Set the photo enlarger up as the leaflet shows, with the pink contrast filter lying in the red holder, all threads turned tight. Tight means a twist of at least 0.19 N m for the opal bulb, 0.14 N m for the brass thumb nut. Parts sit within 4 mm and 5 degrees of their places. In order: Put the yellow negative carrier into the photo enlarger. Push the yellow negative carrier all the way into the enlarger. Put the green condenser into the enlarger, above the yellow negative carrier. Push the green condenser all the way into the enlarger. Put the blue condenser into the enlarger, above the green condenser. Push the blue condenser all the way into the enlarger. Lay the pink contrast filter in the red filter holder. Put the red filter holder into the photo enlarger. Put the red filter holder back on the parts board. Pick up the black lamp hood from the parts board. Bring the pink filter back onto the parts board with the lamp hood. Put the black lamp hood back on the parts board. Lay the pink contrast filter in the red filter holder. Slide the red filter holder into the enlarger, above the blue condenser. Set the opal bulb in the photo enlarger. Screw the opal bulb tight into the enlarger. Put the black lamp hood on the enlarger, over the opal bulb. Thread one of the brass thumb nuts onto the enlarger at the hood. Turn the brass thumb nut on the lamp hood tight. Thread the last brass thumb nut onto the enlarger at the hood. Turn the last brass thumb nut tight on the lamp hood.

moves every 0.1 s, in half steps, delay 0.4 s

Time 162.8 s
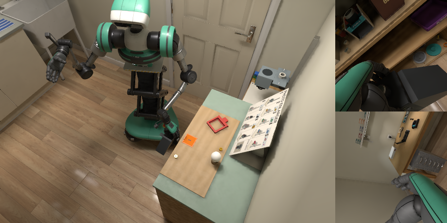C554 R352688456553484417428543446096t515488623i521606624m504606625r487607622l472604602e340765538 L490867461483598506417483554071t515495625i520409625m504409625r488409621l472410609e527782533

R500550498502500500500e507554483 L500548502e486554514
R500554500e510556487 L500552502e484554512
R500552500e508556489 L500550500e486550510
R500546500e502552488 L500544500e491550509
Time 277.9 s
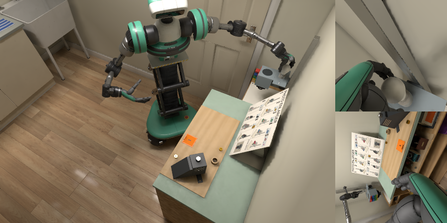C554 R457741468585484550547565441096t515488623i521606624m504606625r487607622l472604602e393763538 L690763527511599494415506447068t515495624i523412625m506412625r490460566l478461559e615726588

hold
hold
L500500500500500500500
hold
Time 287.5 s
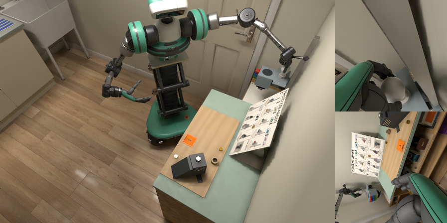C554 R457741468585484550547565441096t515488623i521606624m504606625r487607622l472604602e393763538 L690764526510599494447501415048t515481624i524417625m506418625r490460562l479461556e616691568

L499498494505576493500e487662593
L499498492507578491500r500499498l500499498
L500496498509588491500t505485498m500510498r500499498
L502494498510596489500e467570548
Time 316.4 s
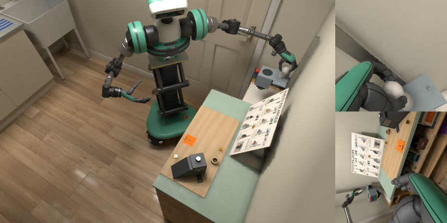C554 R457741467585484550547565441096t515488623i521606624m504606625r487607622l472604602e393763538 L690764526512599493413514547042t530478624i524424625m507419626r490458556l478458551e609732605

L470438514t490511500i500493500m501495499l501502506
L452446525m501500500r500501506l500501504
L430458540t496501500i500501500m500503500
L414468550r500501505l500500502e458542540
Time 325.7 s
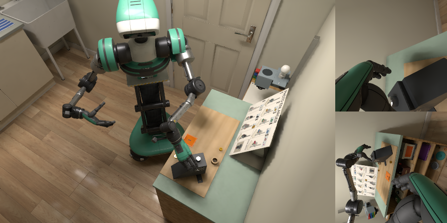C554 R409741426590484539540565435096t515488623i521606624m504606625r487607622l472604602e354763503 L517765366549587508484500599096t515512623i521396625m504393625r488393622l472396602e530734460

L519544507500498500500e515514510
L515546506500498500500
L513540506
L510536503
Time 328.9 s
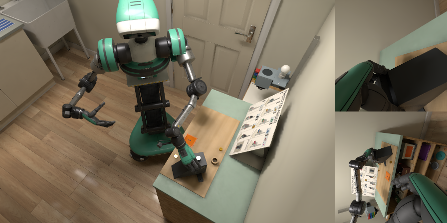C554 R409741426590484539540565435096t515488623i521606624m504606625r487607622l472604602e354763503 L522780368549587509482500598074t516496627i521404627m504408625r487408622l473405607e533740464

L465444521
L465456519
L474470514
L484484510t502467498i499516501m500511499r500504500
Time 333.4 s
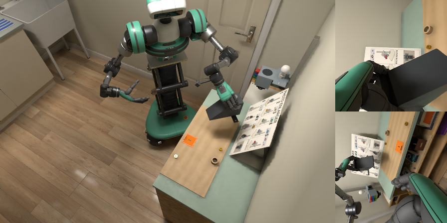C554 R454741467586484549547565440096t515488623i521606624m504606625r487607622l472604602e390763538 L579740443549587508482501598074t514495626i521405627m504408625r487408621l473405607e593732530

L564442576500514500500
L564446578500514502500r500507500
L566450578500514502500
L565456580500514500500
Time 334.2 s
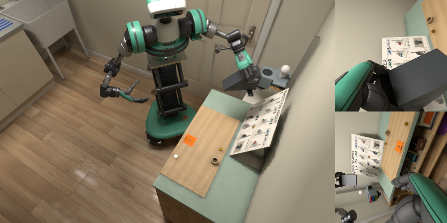C554 R454741467586484549547565440096t515488623i521606624m504606625r487607622l472604602e390763538 L604716473549587497503501600074t514496626i521405627m504408625r488408622l473405607e612724560

L544484557500512500500t502468498i499515501r500505501e494524542
L553490564500512500500e485566518
L568496578500514502500r500506500e479582507
L576504588500514502500e477574507
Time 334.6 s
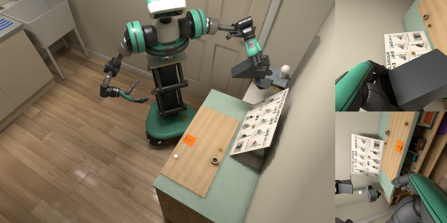C554 R454741468586484549547565440096t515488623i521606624m504606625r487607622l472604602e390763538 L617711488548587492513501599074t514496626i521405627m504409625r488408622l473405607e615718582

L574512589500514502500
L572518587502514500500e478548513
L571524585502514500500e482530528
L569534583502514500500e483516546
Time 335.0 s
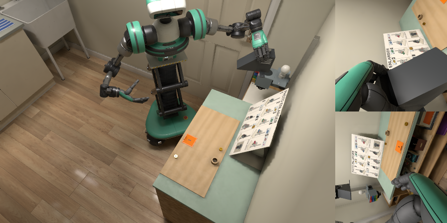C554 R454741467586484549547565440096t515488623i521606624m504606625r487607622l472604602e390763538 L629709502547587487523502597072t516495626i520407627m504408625r488408622l473405607e611732584

L567540582502514502500e483514546
L567542580502514500500t499468499i500512502r500505501e484510540
L566546578502514500500e486506538
L561550571502514500500r500506500e488500543
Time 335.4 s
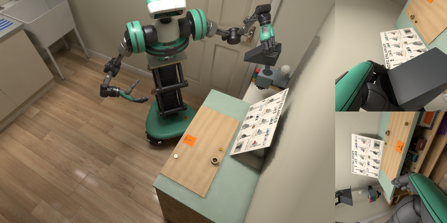C554 R454741467586484549547565440096t515488623i521606624m504606625r487607622l472604602e390763538 L643714519545587481534503594072t516495626i520407627m504408625r488408622l473405607e607740590

L553546564502512502500e492496531
L540536548500508500500e494500515
L526522532500506500500
L512512516
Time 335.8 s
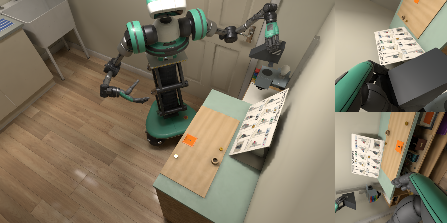C554 R454741467586484549547565440096t515488623i521606624m504606625r487607622l472604602e390763538 L657724535543587477544503590074t515496627i521405627m504408625r487408622l473405607e604742598

hold
hold
hold
hold
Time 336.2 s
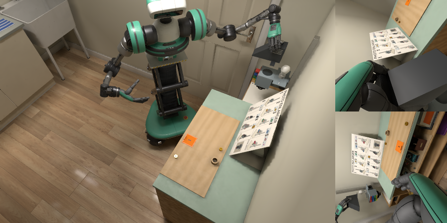C554 R454741468586484549547565440096t515488623i521606624m504606625r487607622l472604602e390763538 L664730544541587474549503587074t515496627i521404627m504408625r487408622l473405607e603742600

L509498493502500500500
L520500487t499469498i500515502m500511500r501507501
L534502475502500500500
L547504466
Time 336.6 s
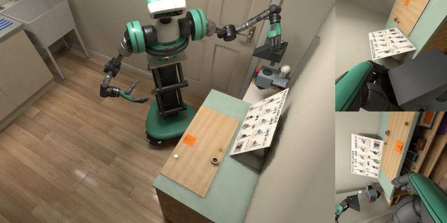C554 R454741467586484549547565440096t515488623i521606624m504606625r487607622l472604602e390763538 L665731544541588474549503587074t515496627i521404627m504408625r487408622l473405607e603742600

L554502461502502500500
L554504461
L549508467r500505500
L542514472500500500500
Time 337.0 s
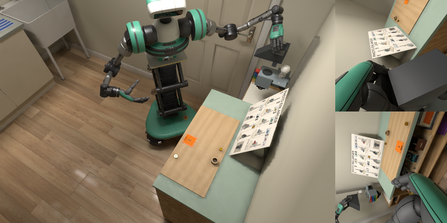C554 R454741467586484549547565440096t515488623i521606624m504606625r487607622l472604602e390763538 L669732542540588475549502587074t514495626i521405627m504408626r488408622l473405607e605739600

L529524482
L518532490
L507542495t501468499r500506500
L502546498
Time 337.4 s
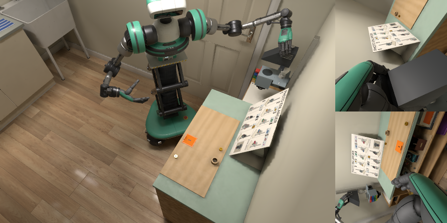C554 R454741467586484549547565440096t515488623i521606624m504606625r487607622l472604602e390763538 L681734533540588476550501586074t514496626i521405627m504409626r488408623l473405607e611727595

L498550500
L498548502
L498546500
L500544500e491516507
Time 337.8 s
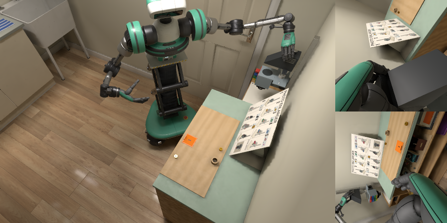C554 R454741467586484549547565440096t515488623i521606624m504606625r487607622l472604602e390763538 L684741531540588475550501586074t514496626i521405627m504409626r488408622l473405607e611729595

L500534502
L500524502
L498510500
Lt502468499
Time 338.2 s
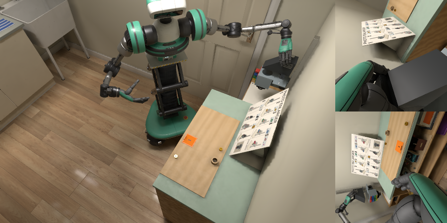C554 R454741467586484549547565440096t515488623i521606624m504606625r487607622l472604602e390763538 L684751531540588475550502586074t514496626i521405627m504409626r488408622l473405607e609733595

hold
hold
hold
hold
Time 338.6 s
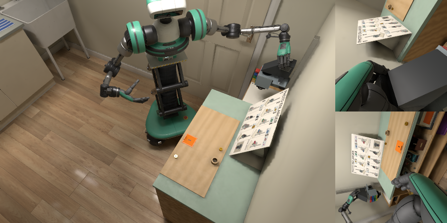C554 R454741467586484549547565440096t515488623i521606624m504606625r487607622l472604602e390763538 L684757531540588475550501586074t514496626i521405627m504409626r488408622l473405607e608735596

L500496502
hold
hold
L498496500
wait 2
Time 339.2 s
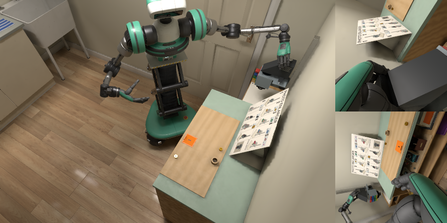C554 R454741467586484549547565440096t515488623i521606624m504606625r487607622l472604602e390763538 L684756531540588475550501586074t515496626i521405627m504409626r488408622l473405607e608735596

L498500500
L496502497
L496502497
L498502500
L498504500
L498504500
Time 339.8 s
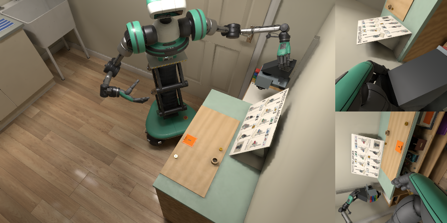C554 R454741467586484549547565440096t515488623i521606624m504606625r487607622l472604602e390763538 L684757531540588475550501586074t515496626i521405627m504409626r488408622l473405607e608735596

L498504500
L500504502
L500504502
L498504500
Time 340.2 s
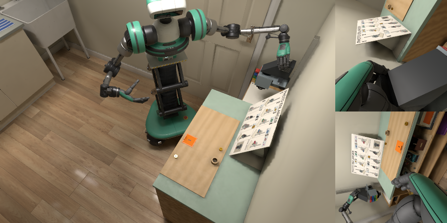C554 R454741467586484549547565440096t515488623i521606624m504606625r487607622l472604602e390763538 L684758531540588475550501586074t515496626i521405627m504409626r488408622l473405607e608736596

L498504500
hold
hold
hold
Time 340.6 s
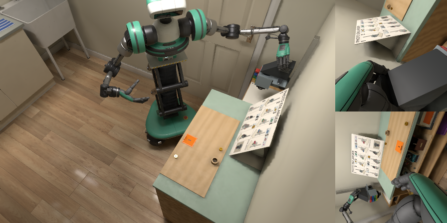C554 R454741467586484549547565440096t515488623i521606624m504606625r487607622l472604602e390763538 L684759531540588475550501586074t515496626i521405627m504409626r488408622l473405607e608736596

L500500500
L500504500
L498508500
L498512502
L500510502
L500506502
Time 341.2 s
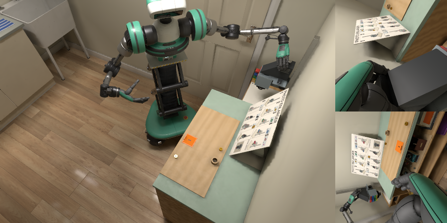C554 R454741467586484549547565440096t515488623i521606624m504606625r487607622l472604602e390763538 L684760531540588475550501586074t515496626i521405627m504409626r488408622l473405607e608737596

Lt500468498i499513501m501511499r500506501
hold
hold
L498500500500502498500t500485501i500506501m500506500r500504500
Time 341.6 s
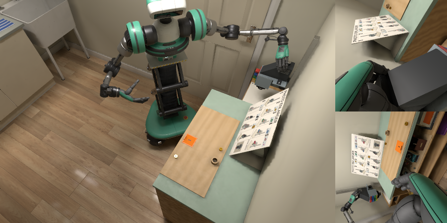C554 R454741467586484549547565440096t515488623i521606624m504606625r487607622l472604602e390763538 L684762531540588475550501586074t515496626i521405627m504409626r488408622l473405607e607738596

Lt500501500i500499500m500501500r500501500
L500500500500500500500t500502500i500498500m500499500r500499500l500499500
Lt500501500i500498500m500498500r500498500
Lt499500500i500498500m500498500r500497500l500499500
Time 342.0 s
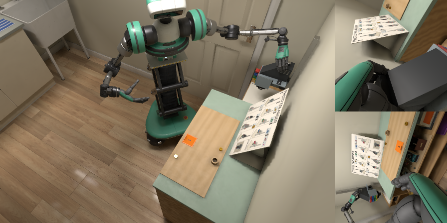C554 R454741467586484549547565440096t515488623i521606624m504606625r487607622l472604602e390763538 L684762531540588475551501586073t515495626i520406627m504408626r487408623l473405607e607738596

L500498500t500501500i500498500m500497500r500497500l500497499
L498490502t500507499i501496499m500490500r500491500l500493497
L495478503t500511497i501495498m500488499r500490499l500492496
L491462505t500512497i501493498r500491499l499493496
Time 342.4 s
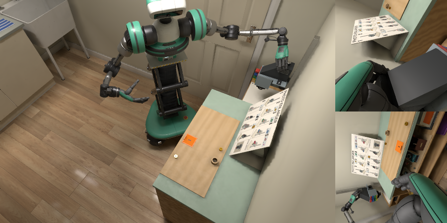C554 R454741467586484549547565440096t515488623i521606624m504606625r487607622l472604602e390763538 L684763531540588475551501586081t515500626i520402626m504406626r487406623l473404607e607738596

L487446506t500506498i500495498r500495499
L487434508i500496499
L484430510
L478426513l500498499
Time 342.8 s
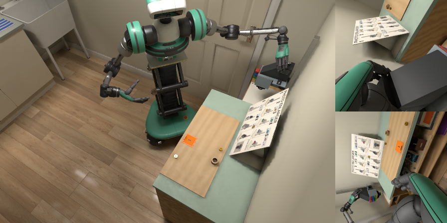C554 R454741467586484549547565440096t515488623i521606624m504606625r487607622l472604602e390763538 L683759532540588475551501586096t515510624i521398625m504395625r487396622l472396603e607737596

L469422516
L463422519
L461426521
L467442518e501490510
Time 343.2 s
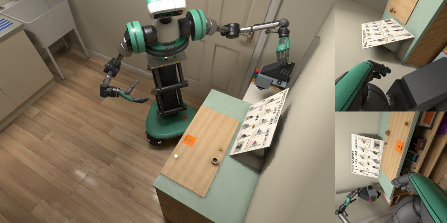C554 R454741467586484549547565440096t515488623i521606624m504606625r487607622l472604602e390763538 L679745534541588475551501586096t515512623i521395624m504394625r487394622l472397603e608735598

L478460513
L489482507
hold
hold
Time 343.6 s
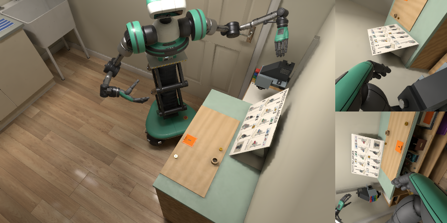C554 R454741467586484549547565440096t515488623i521606624m504606625r487607622l472604602e390763538 L672730538541588475551501586096t515512623i521394624m504394625r487394622l472395602e608734599

hold
L500498500
hold
hold
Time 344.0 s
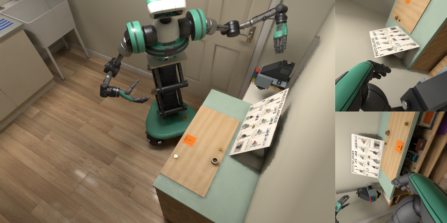C554 R454741467586484549547565440096t515488623i521606624m504606625r487607622l472604602e390763538 L671728539540588475551501586096t515512623i521394624m504394625r487394622l472395602e608733599

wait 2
B501498499
B507490493
B515477483
B523465474
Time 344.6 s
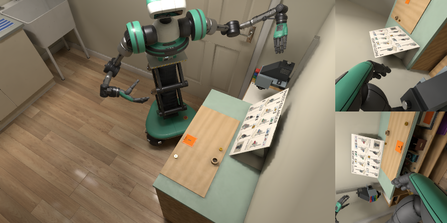C554 R454741467586484549547565440096t515488623i521606624m504606625r487607622l472604602e390763538 L671727538540588475551501586096t515512623i521394624m504394625r487394622l472395602e608733599

B527459470
B526461472
B519471480
B509486490
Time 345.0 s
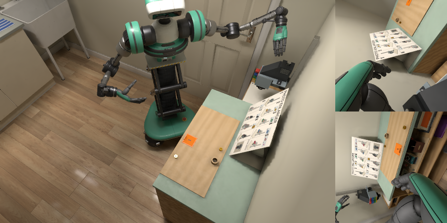C554 R448740465587484547545565438096t515488623i521606624m504606625r487607622l472604602e387763536 L667728529539588473553502585096t515512623i521394624m504394625r487394622l472395602e606733593

hold
hold
hold
hold
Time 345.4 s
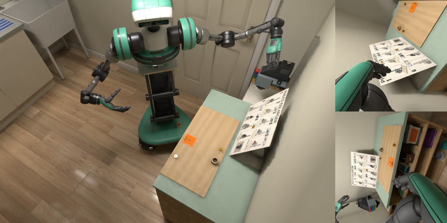C554 R426742451590483540541565436096t515488623i521606624m504606625r487607622l472604602e372763530 L649727500538588472559500581096t515512623i521394624m504394625r487394622l472395602e594733569

hold
hold
hold
L505502505
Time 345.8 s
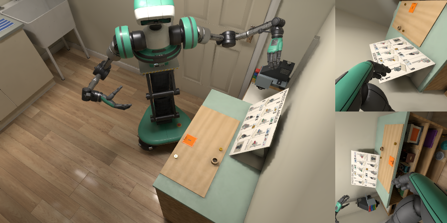C554 R429741454590484540540565436096t515488623i521606624m504606625r487607622l472604602e372763531 L652728503537588471559502581096t515512623i521394624m504394625r487394622l472395602e595733570

hold
hold
hold
Li498500500m500513500r500504501l500501500
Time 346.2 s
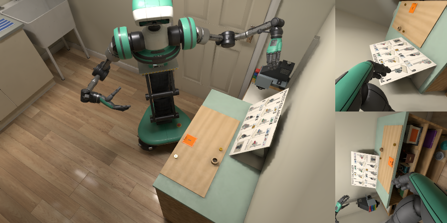C554 R428741454590484540541565436096t515488623i521606624m504606625r487607622l472604602e372763530 L651727503538588471559501581096t515512623i521394624m504394625r487394622l472395602e595733569

Li496500500m500539491r500528499l501515506
Li495500500m502557468r502560477l504546502
Li496500500m502548454r503560451l507563478
Lm503525459r500537448l506549454
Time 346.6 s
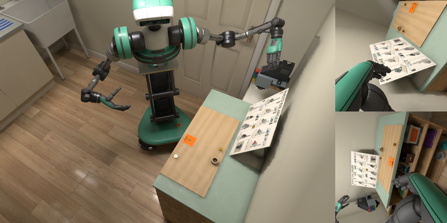C554 R428741454590484540541565436096t515488623i521606624m504606625r487607622l472604602e372763530 L651727502538588471559501581096t515512623i521394624m504396625r487394622l472396602e595733569

Lr500510466l503522458
Lr501500490l500502476
Lm500500498r501500498l501500495
Lr501500498l501500498
